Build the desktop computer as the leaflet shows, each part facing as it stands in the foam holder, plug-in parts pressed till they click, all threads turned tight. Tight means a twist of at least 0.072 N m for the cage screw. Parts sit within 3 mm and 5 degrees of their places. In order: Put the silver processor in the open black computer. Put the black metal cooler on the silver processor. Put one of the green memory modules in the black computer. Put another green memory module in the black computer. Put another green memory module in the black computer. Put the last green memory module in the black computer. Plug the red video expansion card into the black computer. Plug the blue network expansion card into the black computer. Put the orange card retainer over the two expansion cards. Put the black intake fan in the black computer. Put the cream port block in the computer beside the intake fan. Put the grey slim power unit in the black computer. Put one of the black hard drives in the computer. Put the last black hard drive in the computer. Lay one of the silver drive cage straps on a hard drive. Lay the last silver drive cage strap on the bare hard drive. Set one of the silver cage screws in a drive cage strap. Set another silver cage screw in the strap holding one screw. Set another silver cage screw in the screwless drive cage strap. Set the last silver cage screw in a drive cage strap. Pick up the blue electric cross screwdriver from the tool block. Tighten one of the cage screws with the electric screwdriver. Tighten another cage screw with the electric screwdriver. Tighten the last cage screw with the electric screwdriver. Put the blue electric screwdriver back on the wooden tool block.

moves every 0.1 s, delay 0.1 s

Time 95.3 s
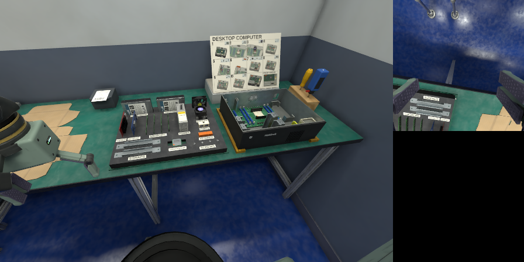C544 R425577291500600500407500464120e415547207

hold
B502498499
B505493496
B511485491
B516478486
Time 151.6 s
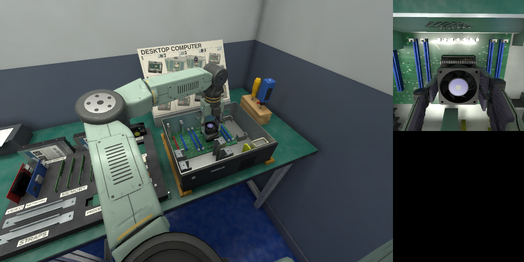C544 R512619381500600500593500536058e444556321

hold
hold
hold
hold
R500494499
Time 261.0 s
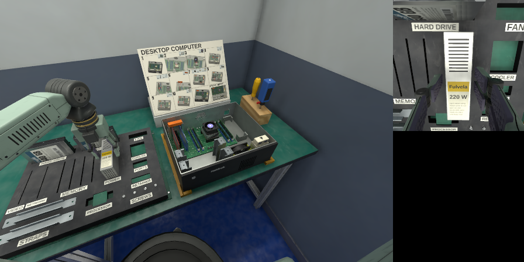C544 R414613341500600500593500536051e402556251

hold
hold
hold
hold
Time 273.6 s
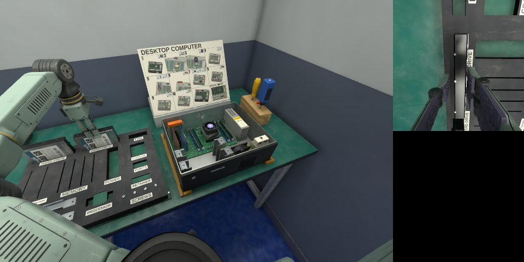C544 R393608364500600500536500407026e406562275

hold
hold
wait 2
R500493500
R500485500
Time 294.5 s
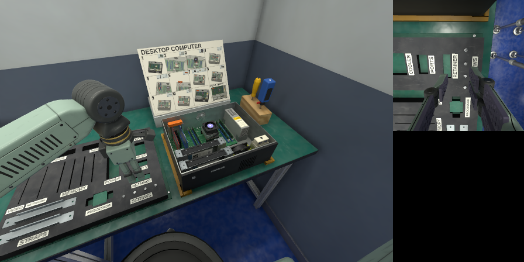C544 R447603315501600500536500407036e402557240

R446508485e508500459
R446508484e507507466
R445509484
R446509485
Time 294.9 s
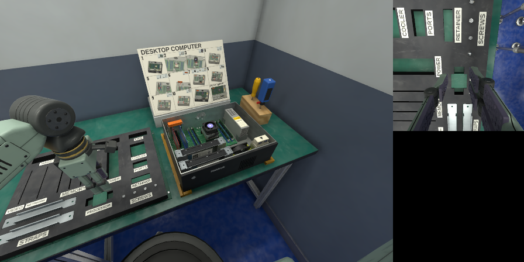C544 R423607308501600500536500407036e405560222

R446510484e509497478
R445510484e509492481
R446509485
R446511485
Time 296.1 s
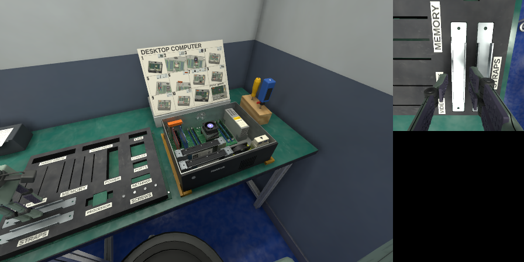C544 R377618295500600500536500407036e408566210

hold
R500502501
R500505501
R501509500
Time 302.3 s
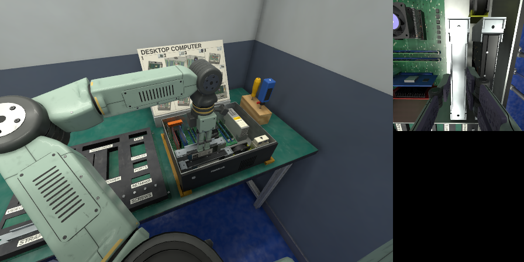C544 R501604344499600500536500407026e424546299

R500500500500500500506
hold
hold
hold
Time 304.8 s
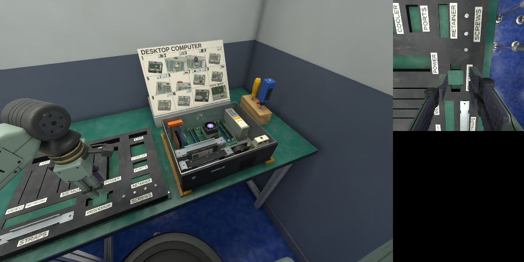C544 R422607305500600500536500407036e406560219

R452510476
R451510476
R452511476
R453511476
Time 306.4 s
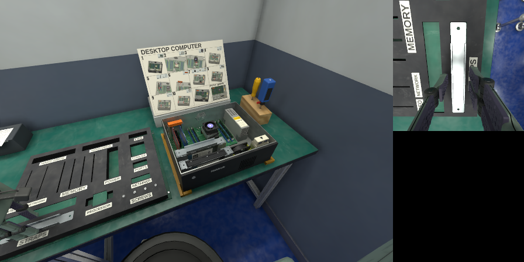C544 R381619284500600500536500407036e413569200

R500510501
R500507500500499501500
hold
R500501500500500500500
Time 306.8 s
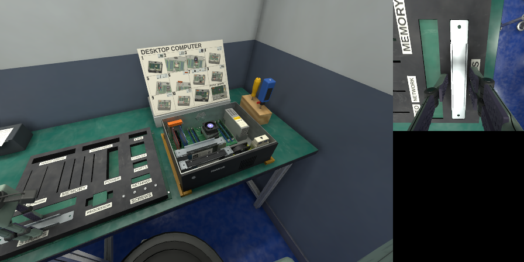C544 R381623284499600500537500407036e413571200

hold
R500500500500500500474
hold
hold
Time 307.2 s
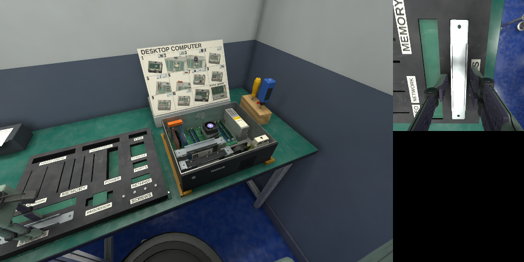C544 R381623284500600500537500407034e413571200

hold
hold
hold
hold
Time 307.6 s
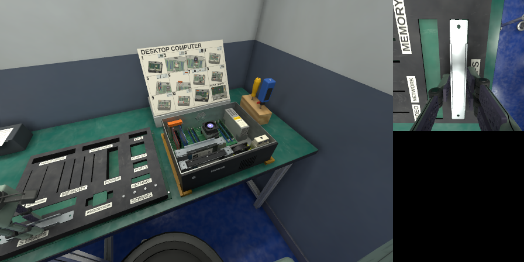C544 R381623284500600500537500407026e413571200

hold
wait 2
R500493500
R501486501
R506482502
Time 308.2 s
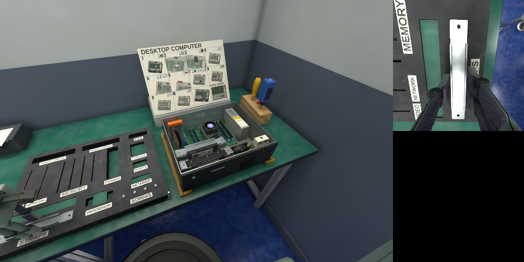C544 R381621284500600500537500407026e413571200

R512481505
R526481510
R539482515
R548484519
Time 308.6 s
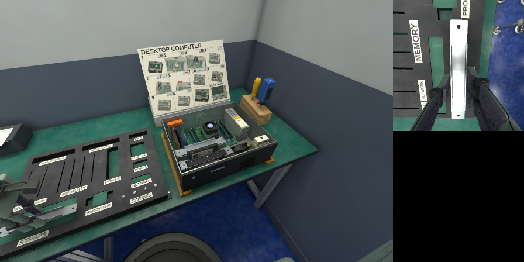C544 R389613287499600500537500407026e413566201

R551486520
R551488520
R553488521
R554489521
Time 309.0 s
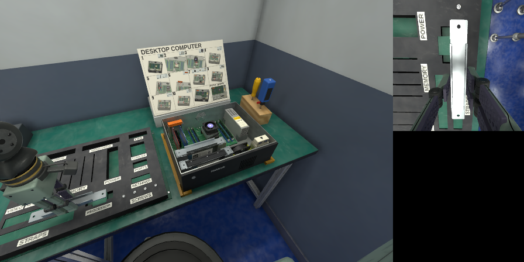C544 R411607295499600500537500407026e412561205

R552489521
R552490521
R553491521
R553491521
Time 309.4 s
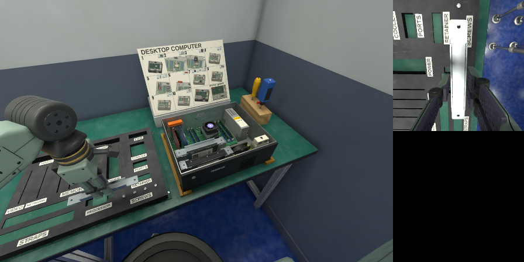C544 R433603304499600500537500407026e409553216

R554490521
R552491521e496486549
R553492521e496493555
R554492522e497498562
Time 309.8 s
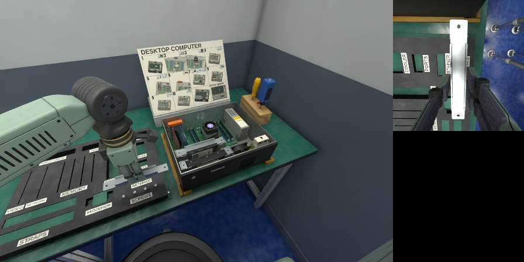C544 R455599313499600500537500407025e407545234

R552493521e503497563
R553493521e507499566
R553494520e513499565
R554496521e519501567
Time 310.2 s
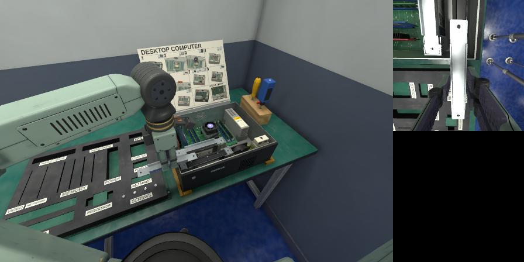C544 R478596322499600500537500407026e408544261

R552498521e524502563
R549501520e527500555
R543505517e526509551
R530509512e518513537
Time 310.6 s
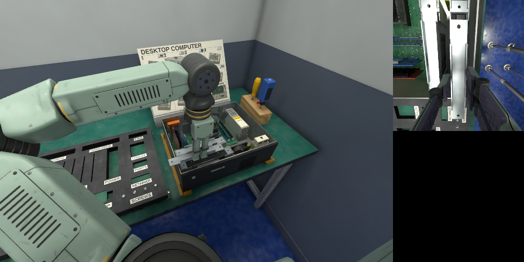C544 R500596330499600499537500407026e418543288

R515510506
R506506502
R501502501
hold
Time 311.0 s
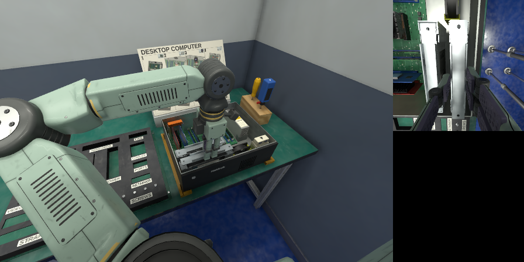C544 R506599332499600500537500407026e423547299

hold
R499501500
R499504499
R499508499
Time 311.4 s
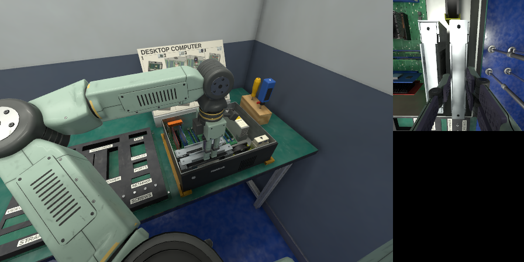C544 R506600332500600500537500407026e423547298

R500510500
R500508500
R500505500
hold
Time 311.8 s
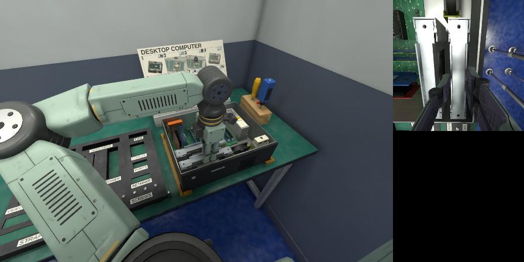C544 R506603332499600500537500407026e422548299

hold
R500500500
hold
R500500500500500500510
R500500500500500500506
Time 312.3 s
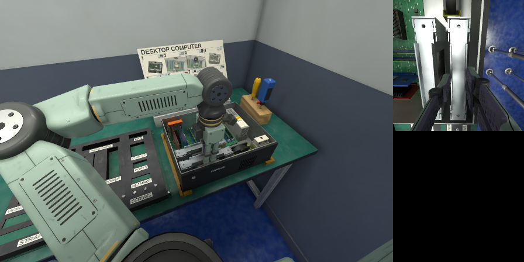C544 R506604332499600500537500407026e422549299

hold
hold
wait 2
R500494500
R499487500
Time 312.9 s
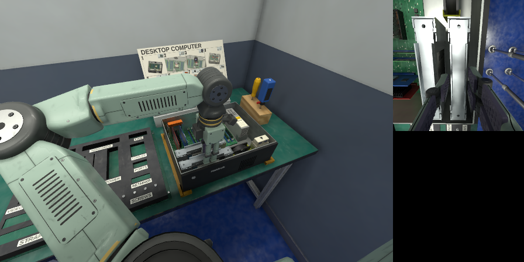C544 R506604332500600500537500407032e422549299

R495482498500495500500
R490481495500489500486
R485486494499485500500
R483491493499483500500
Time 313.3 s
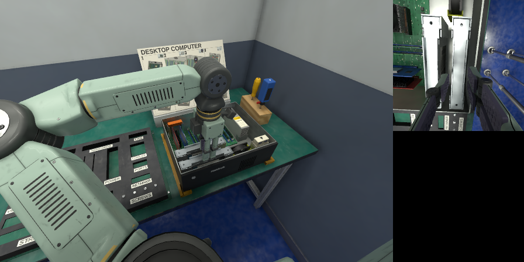C544 R504597331500600500544500410032e421545295

R482496493500482500500
R483498492500482500500
R482499492500481500500
R481500493500481500500
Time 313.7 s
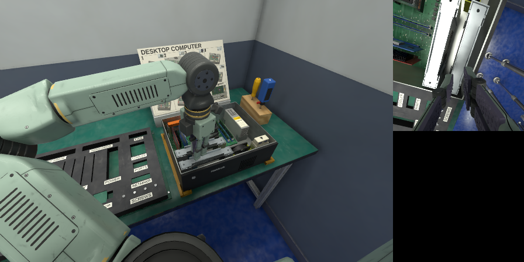C544 R496595328500600500565500424018e417543286

R482501493500481500500e489506482
R483501492500482500500e488515487
R482502492500481500500e489512484
R481503492499481500500
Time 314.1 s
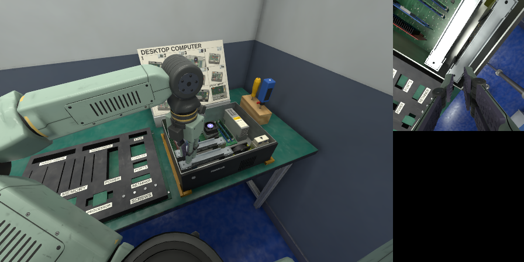C544 R488595325500600500584500445018e412545278

R482503493499482501500
R482504493500481501500
R482504492500481500500
R482505492500482500500
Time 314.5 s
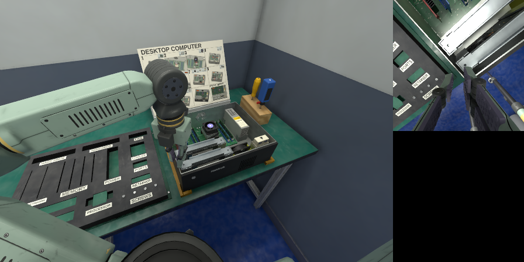C544 R481596322500600500596500471018e409545268

R481507493500482500500
R481509493500481500500
R482510492500481500500
R482513492500482500500
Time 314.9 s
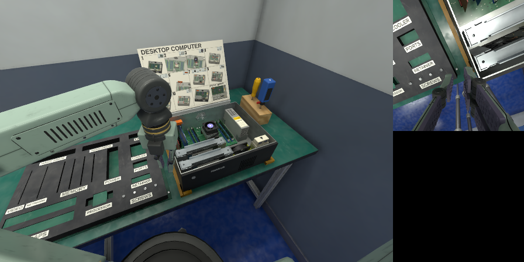C544 R473599319501600500600499498018e406545257

R483517493500483500500
R483523493500482500500
R485529494500485501500
R489533495500488501500
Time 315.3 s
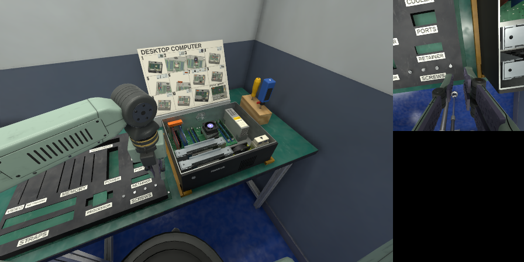C544 R465607315501600500597499525018e405547247

R494527497500493500500
R497518499
R499509500
R500503500
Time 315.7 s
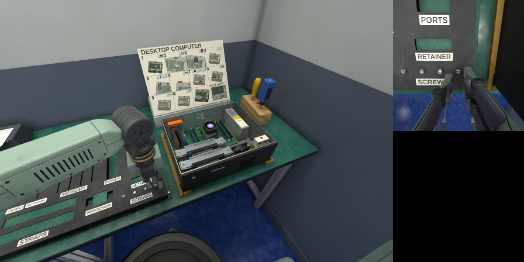C544 R462618314501600500593500536018e404550244

hold
hold
R500501500
R500504500
R500507500
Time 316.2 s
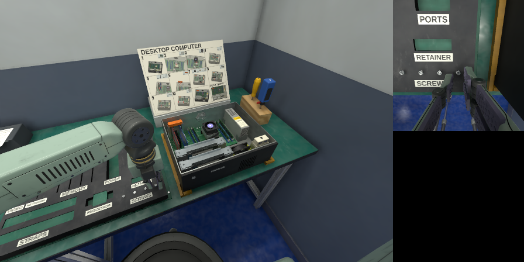C544 R462619314500600500593500536018e404550245

R500509500
R500508500500499501500
R500505500
hold
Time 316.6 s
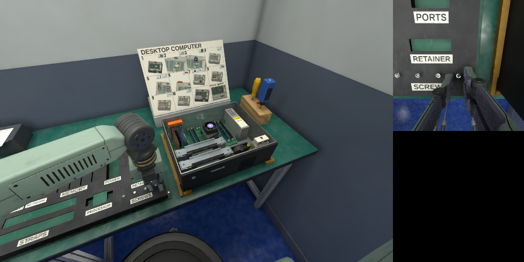C544 R462622314500600500593500536018e404551245

R500501500
R500501500500500500482
hold
hold
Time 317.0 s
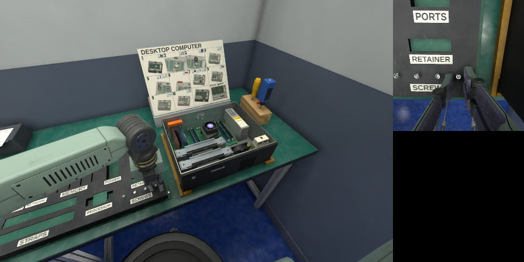C544 R462623314499600500593501537017e404551246

hold
hold
hold
hold
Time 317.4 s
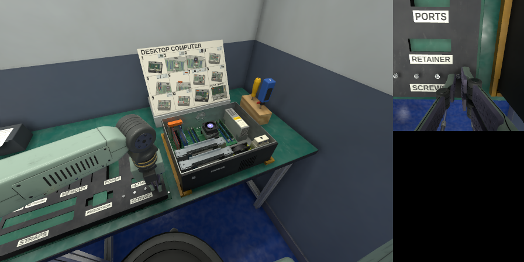C544 R462623314499600500593501537008e404551246

hold
R500494500
R500486500
R501475500
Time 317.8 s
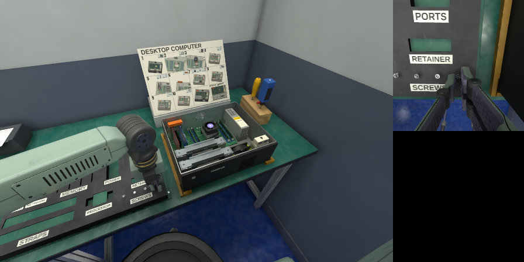C544 R462622314499600500593500537008e404551246

R504466502
R513459508e502494516
R522461514e500499532
R531467520e506489543
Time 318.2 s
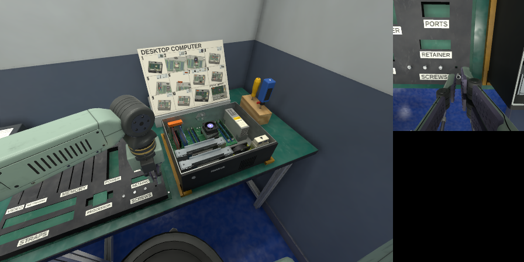C544 R464608315499600500593500537008e405547247

R538474524e510489553
R542482526e513495558
R544488528e518494558
R544492528e521501559
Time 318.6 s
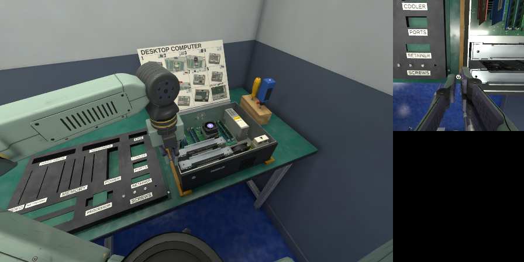C544 R479597324499600500593501537008e409544268

R545494528e524502556
R544497528501500499500e528499549
R545498528e531506551
R545500528e533508548
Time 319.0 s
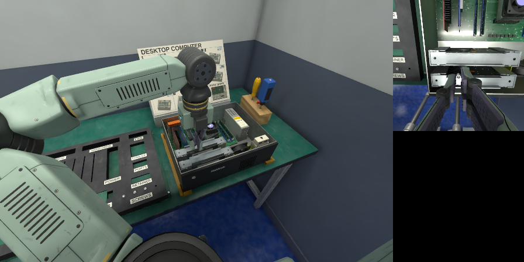C544 R498594336499600499593501537008e421542292

R543503527e534503540
R538507523
R531510519
R517512512
